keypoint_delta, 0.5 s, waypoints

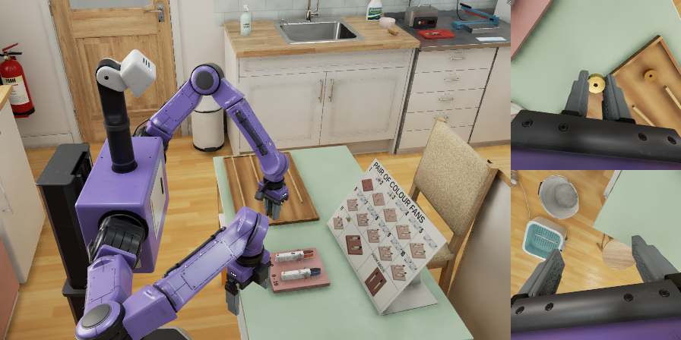R -8 859 739, 0 100 0, 66 0 75, 94. L 67 1018 1233, 0 100 1, -73 -1 69, 22. Base. Camera 1910, 1 56 83, 100 -1 0

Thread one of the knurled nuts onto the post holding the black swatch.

R501500502498499498498500498 L519500366514500478488500517 B500500501
